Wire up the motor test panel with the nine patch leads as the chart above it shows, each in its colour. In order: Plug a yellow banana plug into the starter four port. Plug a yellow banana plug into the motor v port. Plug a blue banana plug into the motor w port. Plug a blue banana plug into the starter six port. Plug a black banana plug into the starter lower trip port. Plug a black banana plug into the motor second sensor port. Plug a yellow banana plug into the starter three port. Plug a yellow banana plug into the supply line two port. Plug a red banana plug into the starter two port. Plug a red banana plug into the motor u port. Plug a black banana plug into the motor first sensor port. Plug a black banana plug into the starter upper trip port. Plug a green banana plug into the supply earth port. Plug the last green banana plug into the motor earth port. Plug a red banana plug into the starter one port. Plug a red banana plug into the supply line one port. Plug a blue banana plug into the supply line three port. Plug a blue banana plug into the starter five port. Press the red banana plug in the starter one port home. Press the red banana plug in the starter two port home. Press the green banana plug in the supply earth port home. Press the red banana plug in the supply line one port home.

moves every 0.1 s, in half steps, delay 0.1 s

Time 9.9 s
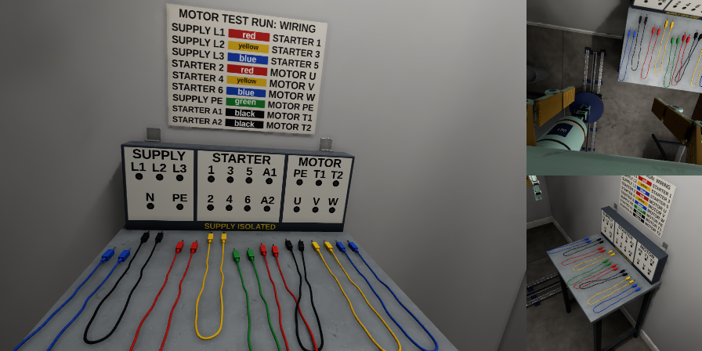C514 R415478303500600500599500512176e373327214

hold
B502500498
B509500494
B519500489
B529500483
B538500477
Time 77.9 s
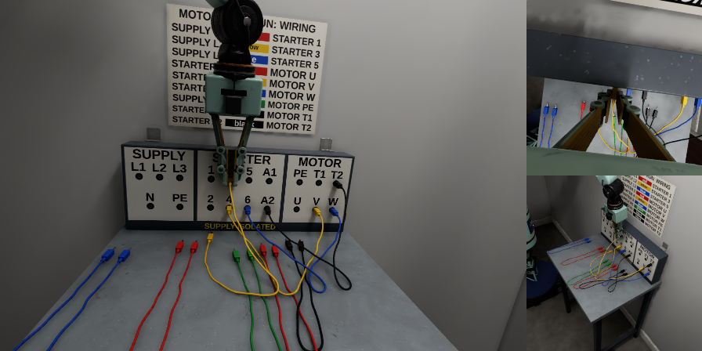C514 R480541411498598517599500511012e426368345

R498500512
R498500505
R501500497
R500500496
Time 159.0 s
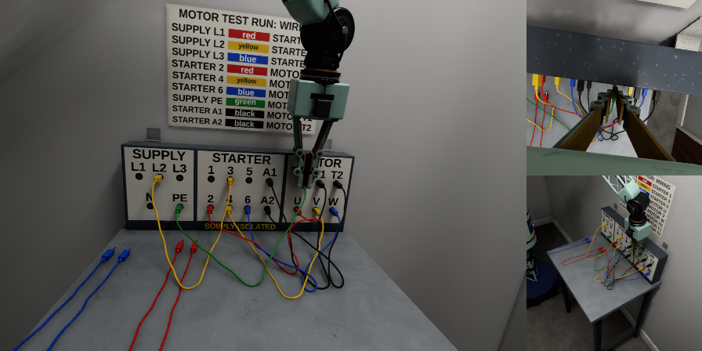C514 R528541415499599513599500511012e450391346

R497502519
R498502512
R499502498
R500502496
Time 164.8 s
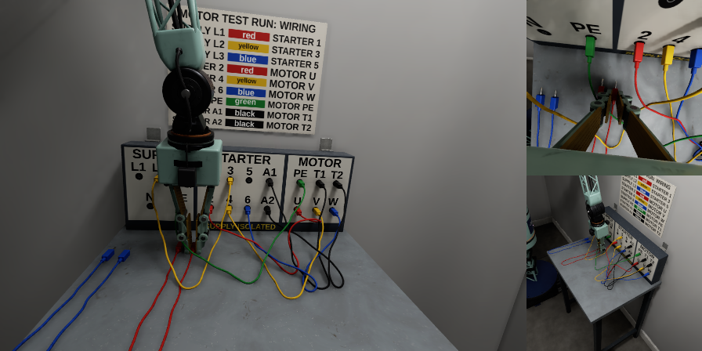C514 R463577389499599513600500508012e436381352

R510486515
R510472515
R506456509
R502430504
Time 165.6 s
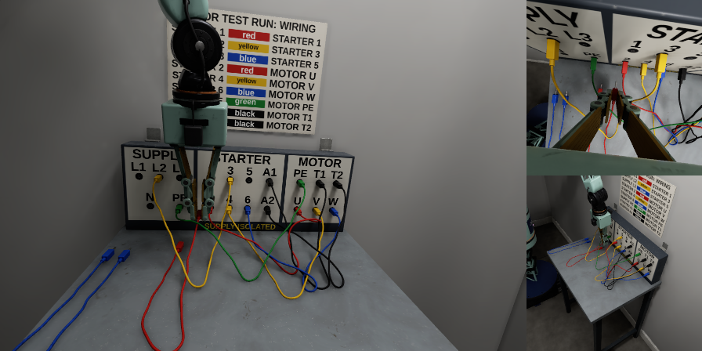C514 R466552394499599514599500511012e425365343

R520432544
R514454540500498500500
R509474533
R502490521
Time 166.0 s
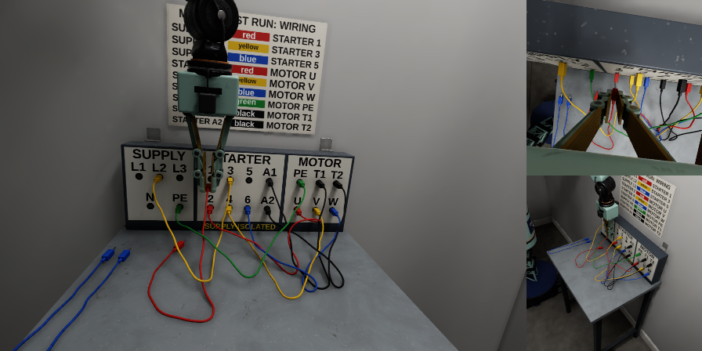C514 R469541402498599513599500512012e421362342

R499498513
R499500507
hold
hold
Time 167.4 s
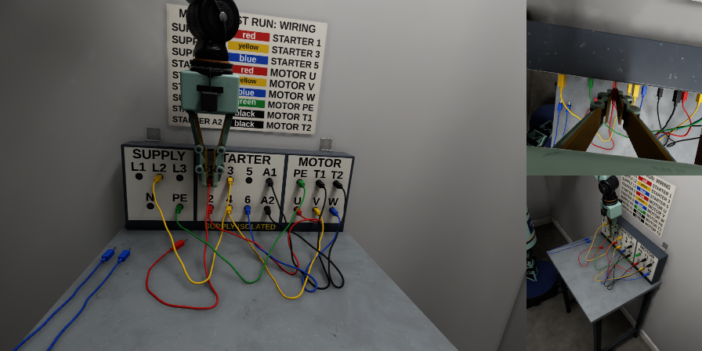C514 R468541407498599514599500512012e420363345

R497500520
R497500520
R499500518
R499502509
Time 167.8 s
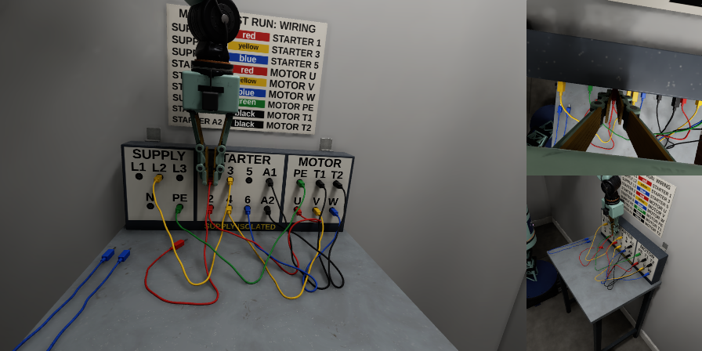C514 R468541410498599514599500512012e420364347

R500502496
hold
R500500496
hold
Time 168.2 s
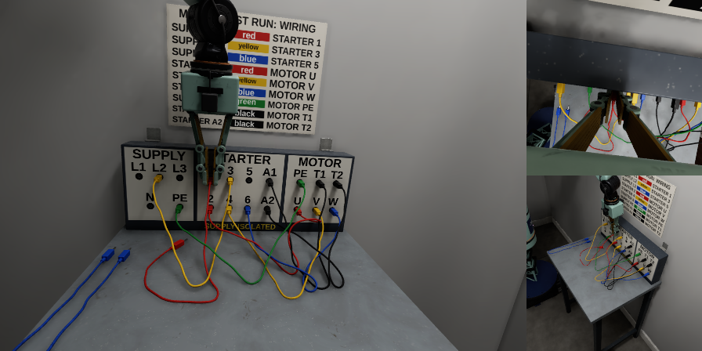C514 R468541410498599516599500512012e420364346

hold
R499502498502500499510
hold
hold
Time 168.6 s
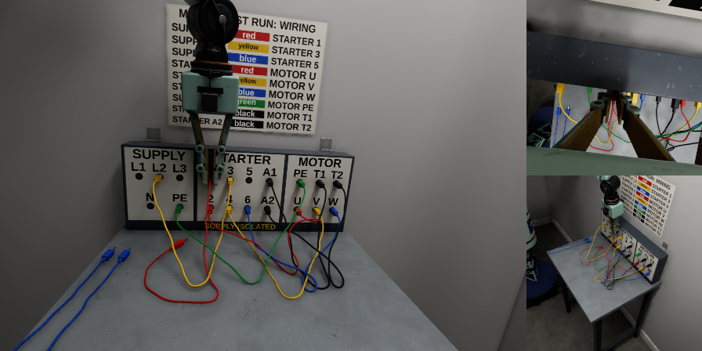C514 R468541410499599516599500512012e420364346

hold
R499496498
R500482496
R500466494
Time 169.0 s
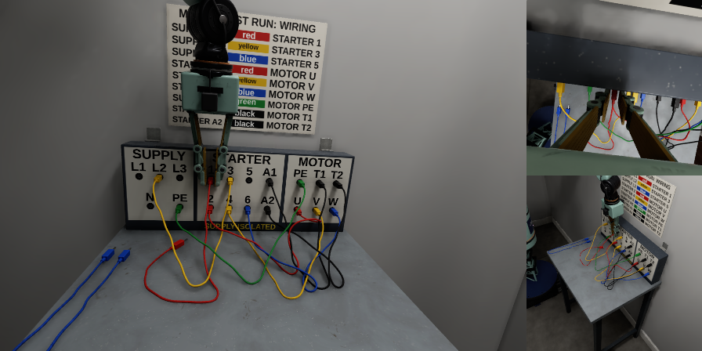C514 R468541410498599515599500512022e419363345

R495462487500510500500
R490470480500520500478
R485484474498528501500
R485492474498532501500
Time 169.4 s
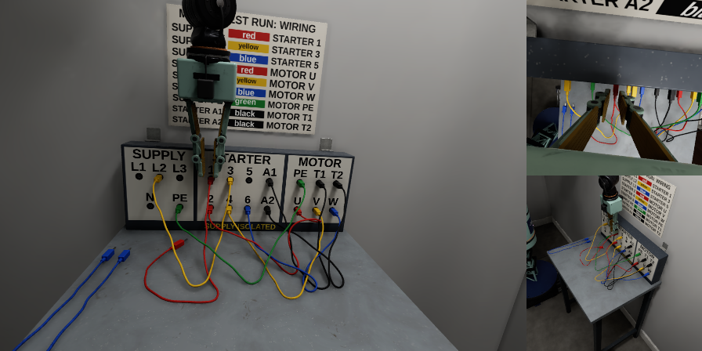C514 R467534407500599515600499503022e415357341

R484500472498536501500
R487502473498536501500
R486506476498536501500
R486514476498534501500
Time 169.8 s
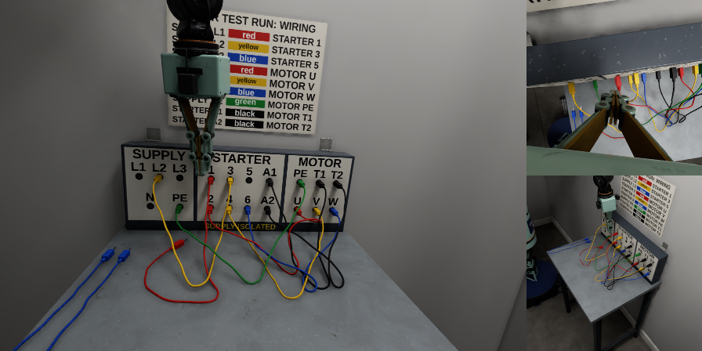C514 R464534401503599514597500478000e412355339

R486526476498532501500
R488540477498526501500
R491566482498516501500
R493588488
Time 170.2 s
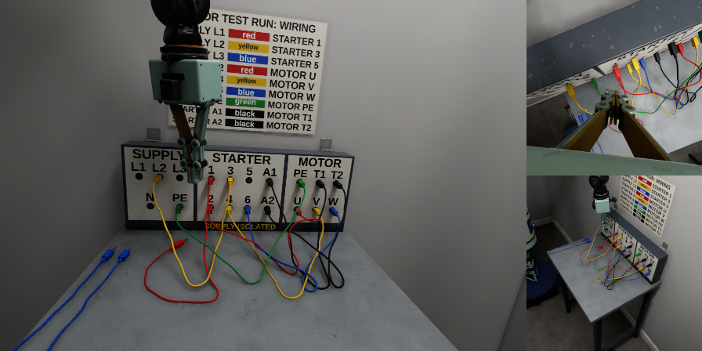C514 R461540396506599513590500457000e414357341

R498596494
R499592498500500500500
R499582498
R499574498
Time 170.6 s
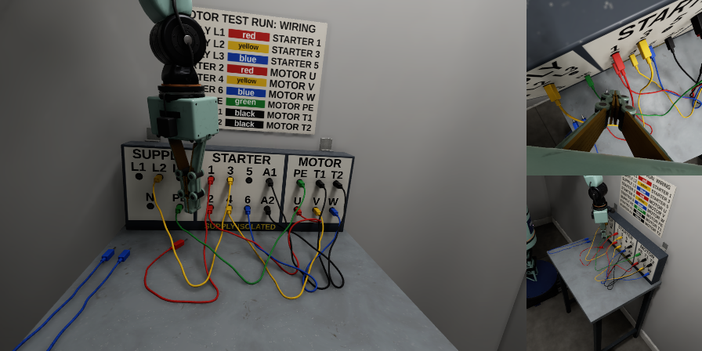C514 R460560395506599512590500456000e423370351

R497564499
R494552496502500499521
R481532490
R470512484
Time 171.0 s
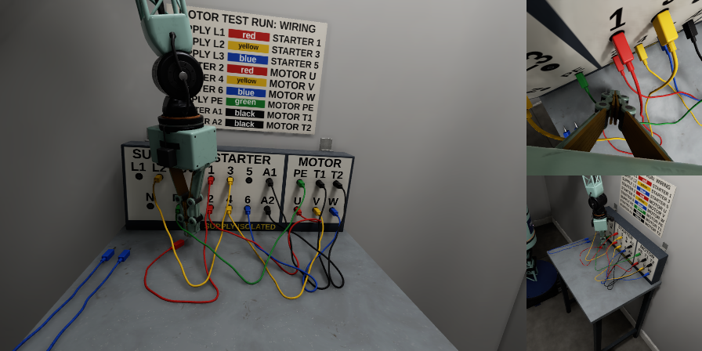C514 R459572394505599513590501456000e428377356

R465500484
R468500485
R477502490
R484502493
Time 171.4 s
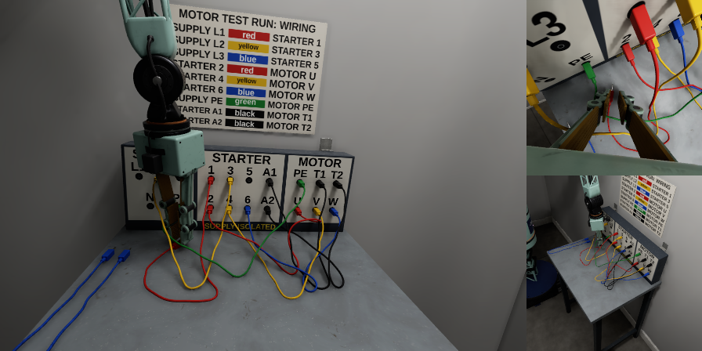C514 R453573391506599513590500456021e425376356

hold
hold
R497500499
hold
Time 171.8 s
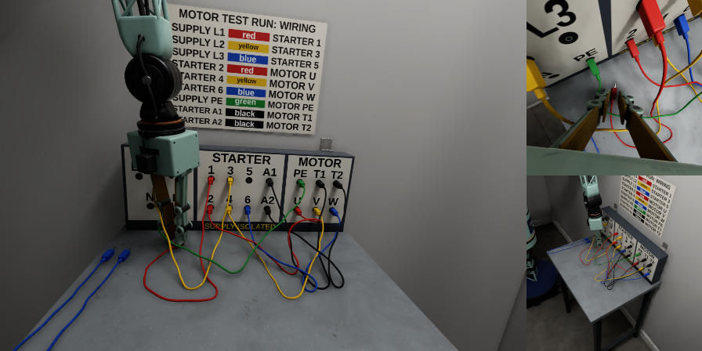C514 R452573391506599513590500456021e425376356

hold
hold
R500512500
R500522500
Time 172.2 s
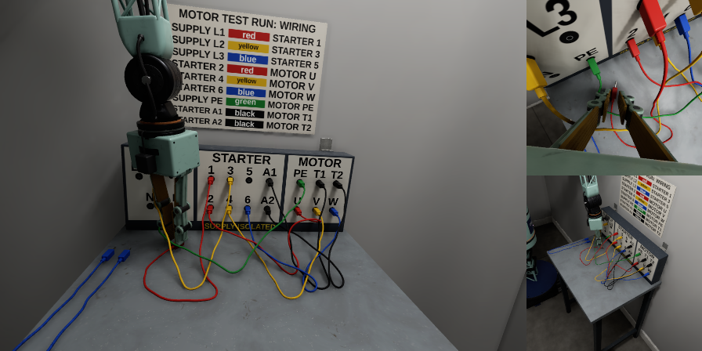C514 R452573391506599513590500456021e425376357

R501526502
R499516503
hold
R500502500499500498479
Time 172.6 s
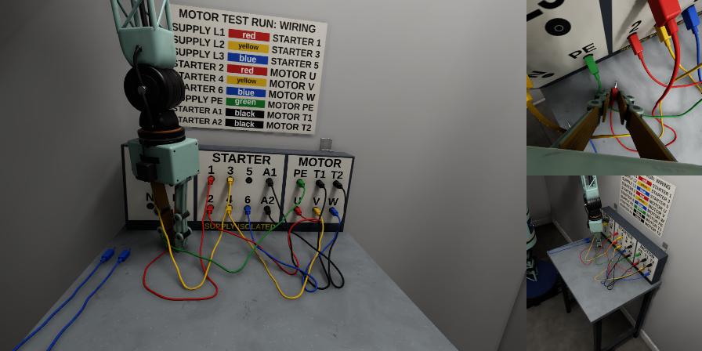C514 R452577391506599512590500456021e427379358

hold
hold
hold
hold
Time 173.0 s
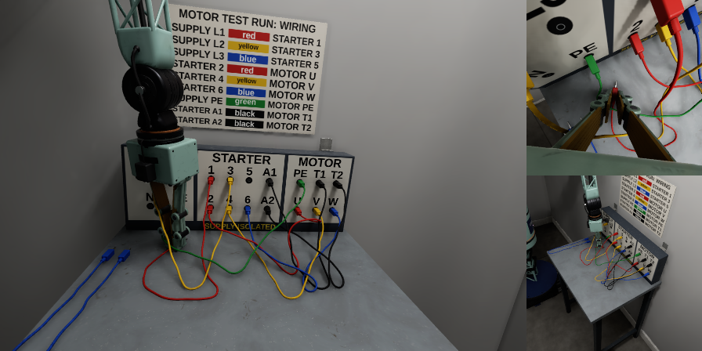C514 R451577391506599512590500456012e426379359

hold
R513496499
R523490497
R535492495
R541492494
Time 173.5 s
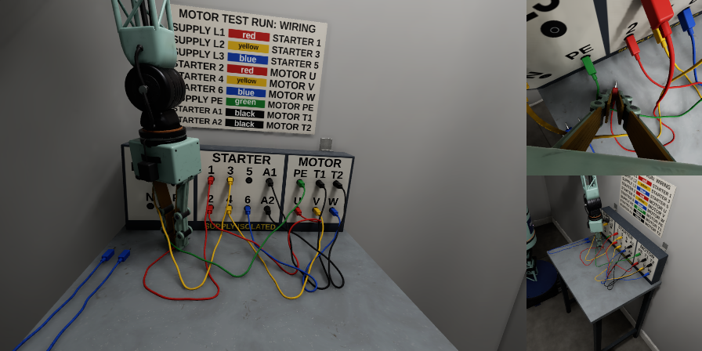C514 R454576390506599513590500456012e428378356

R533488491
R524470497500502500500
R510444498
R504422498499500498500
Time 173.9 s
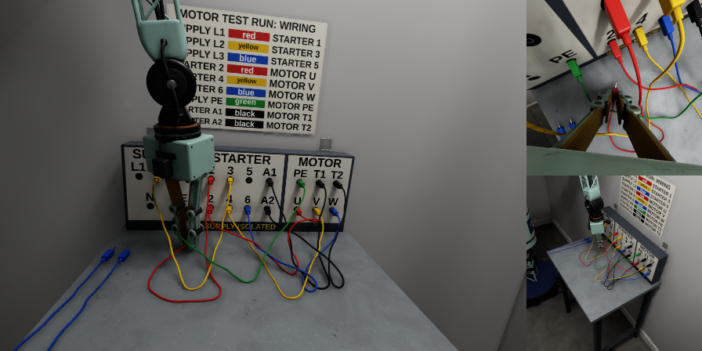C514 R461572389506599513590500456012e428374352

R499400498499496498500
R497396499498492501500
R497396499499482503500
R494400500499472503500
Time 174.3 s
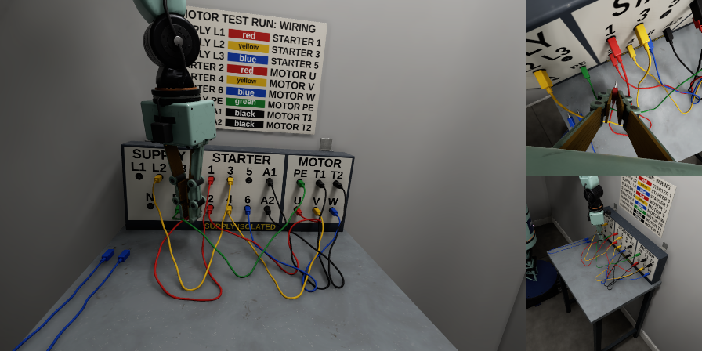C514 R461552389506599513591499459012e418360341

R479416502498466501500
R459434506498464501500
R438462508498464501500
R425480511499464503500
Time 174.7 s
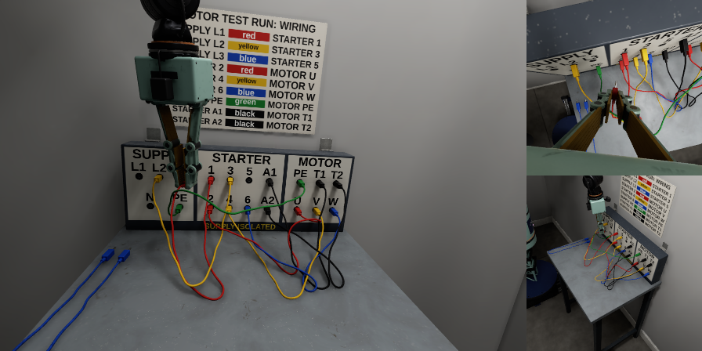C514 R455535390504599514598499482012e408350335

R413494514501464502500
R406498512500464504500
R403504511501472502500
R409512511500484504500
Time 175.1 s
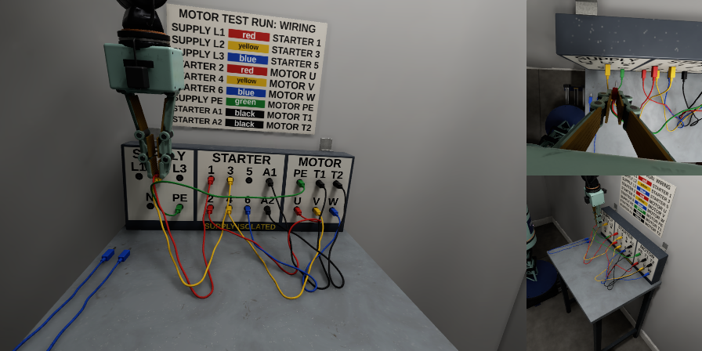C514 R437534392501599514600498507012e399347337

R430522509
R461530509
R483532511
R495524515501500502500
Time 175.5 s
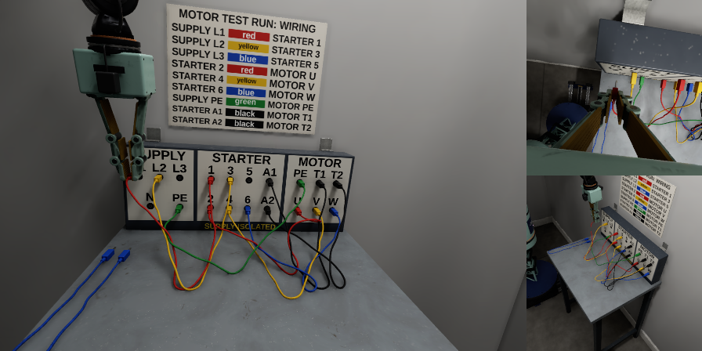C514 R425539394499599513599499512012e396349342

R500514515
R498506512
R499500507
hold
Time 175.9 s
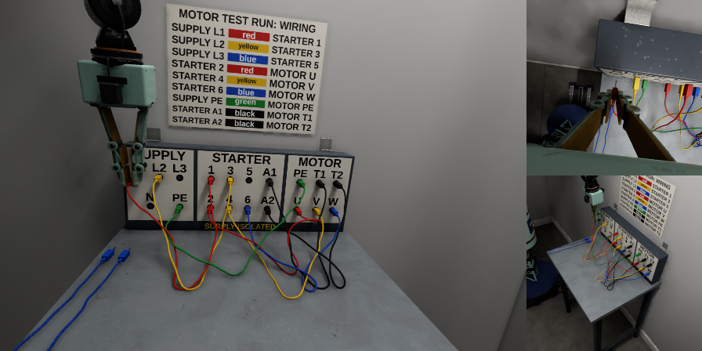C514 R424541397499599513599500512012e397351345

hold
hold
R499500507503500501500
R497502514
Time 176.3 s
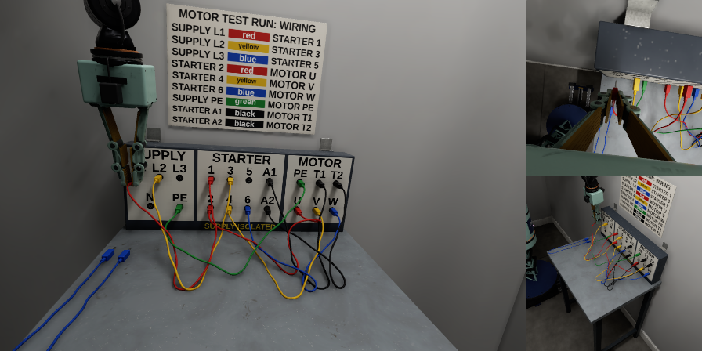C514 R424541397499599514599500512012e397351345

R498502516503500501500
R498500516
R499498518
R497500519
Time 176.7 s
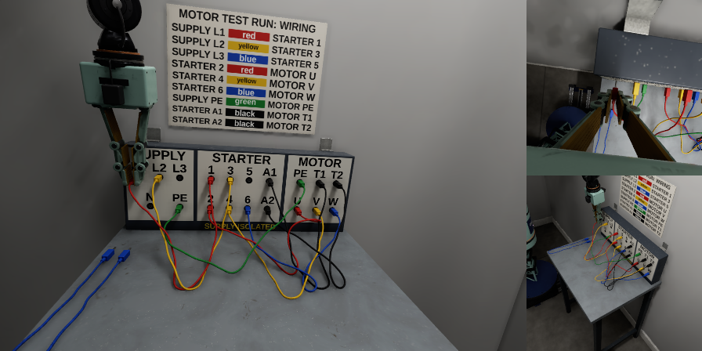C514 R424541401498599515599500512012e397351346

R497500519
R497500520
R497500520
R499500518
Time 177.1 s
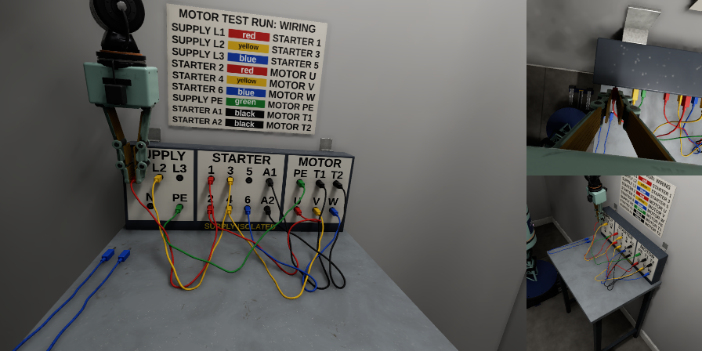C514 R424541403498599514599500511012e396352348

R499502509
R500502496
R500502496
R500500496
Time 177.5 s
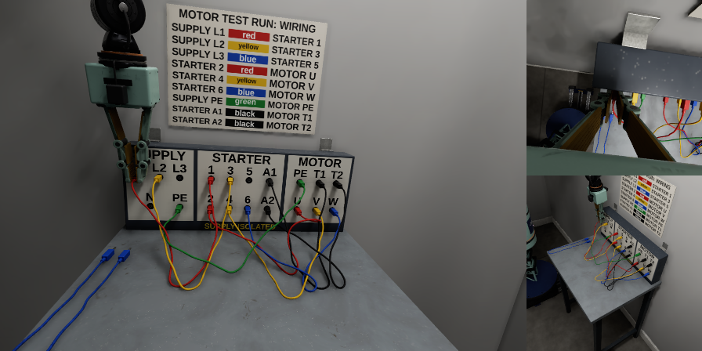C514 R423541404498598517599500512012e396352347

hold
hold
R499502498500500500510
hold
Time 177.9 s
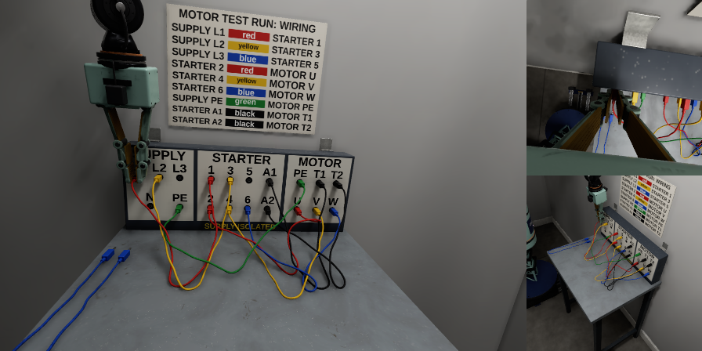C514 R423541404498599516599500512012e396352347

hold
hold
R500496500
R501482497
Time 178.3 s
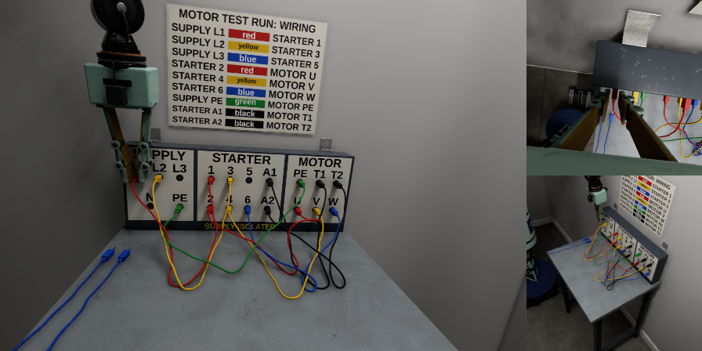C514 R423541404498599515599500512022e396352347

R501466493
R503460481
R505468470
R510490444498502501500
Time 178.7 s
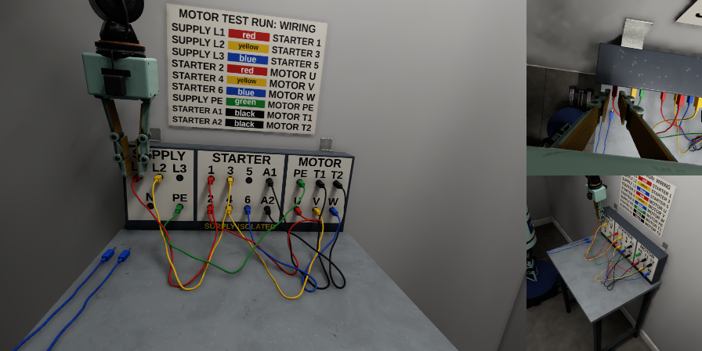C514 R424535402498599516599500512022e394347341

R514514423498504501500
R517536413497506499500
R514552417497506499500
R508556441
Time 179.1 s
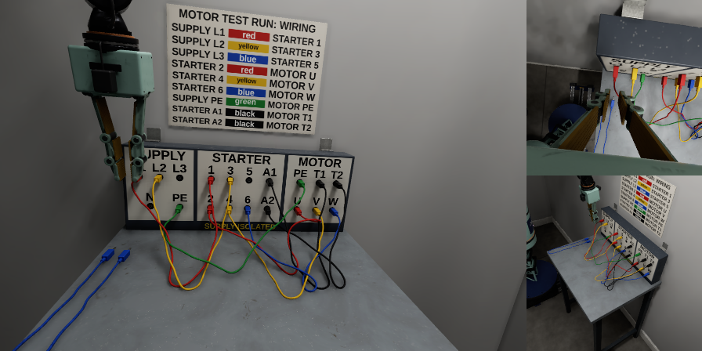C514 R427539387499599515600500509022e400347337

R505552464496502502500
R501550476496502500500
R502550478497502499500
R501544482
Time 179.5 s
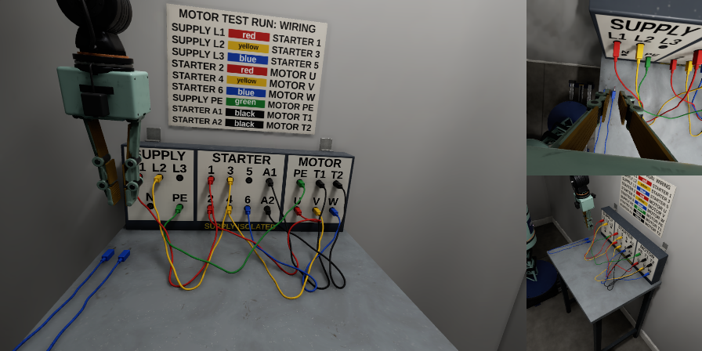C514 R428549379499599514600500507022e407353341

R502536488
R499532492
R500532494
R500530496
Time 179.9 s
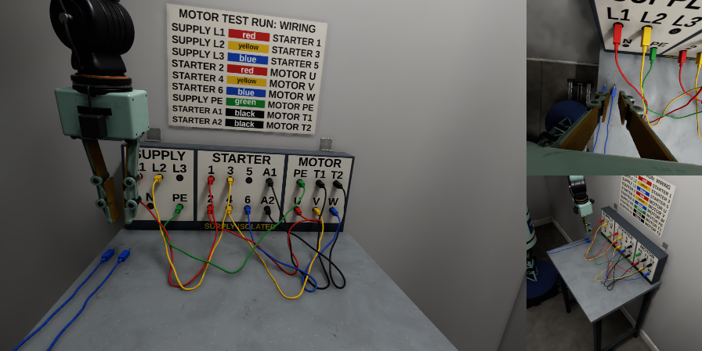C514 R428556377499599514600500507022e412358345

R502532495
R502530495
R500532496
R502532499
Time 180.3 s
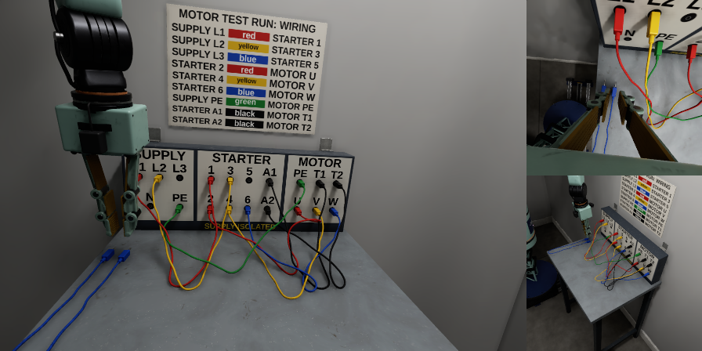C514 R428563376499599514600501507022e416364349

R502532499
R502532499
R500528500500500500500
R501520502
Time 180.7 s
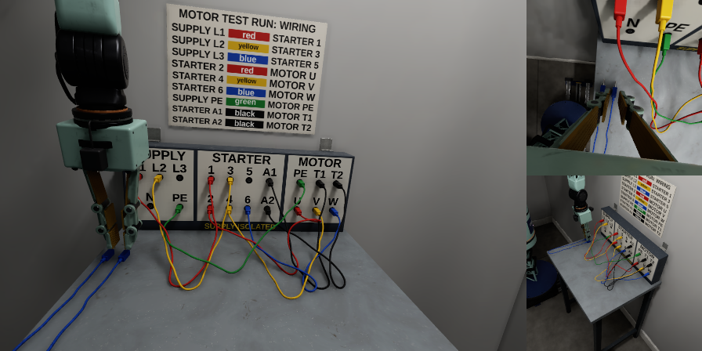C514 R428570375499599514600500507022e420370353

R503512501
hold
R500500500
hold
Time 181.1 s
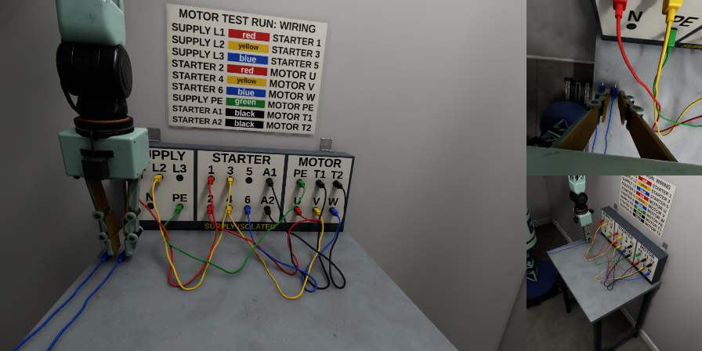C514 R428572375498599514600501507022e421371354

hold
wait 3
R499500498
hold
hold
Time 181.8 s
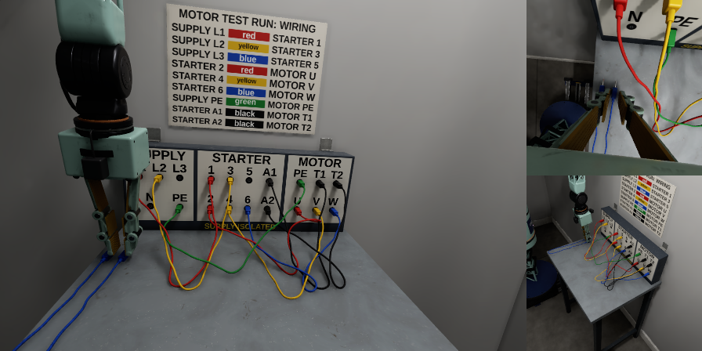C514 R428572375498599514600501507022e421371354

hold
R500508500
R501516502499502503500
R501514502
hold
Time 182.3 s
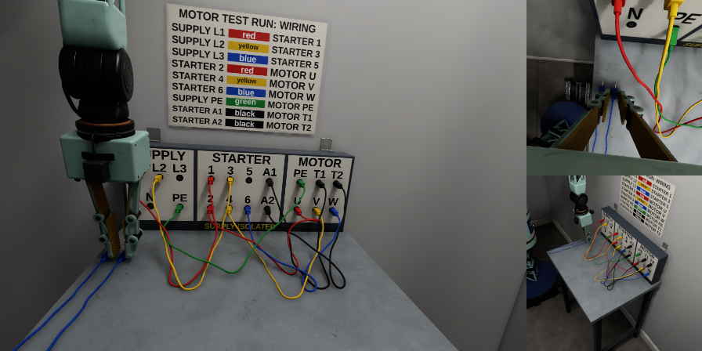C514 R428575376497599513600502506022e423373356

hold
hold
hold
hold
hold
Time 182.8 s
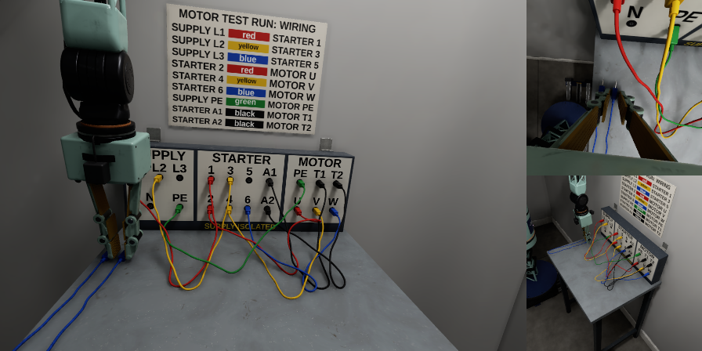C514 R428574376497599513600502506022e423373355

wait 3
Re496500495
hold
hold
Re493500494
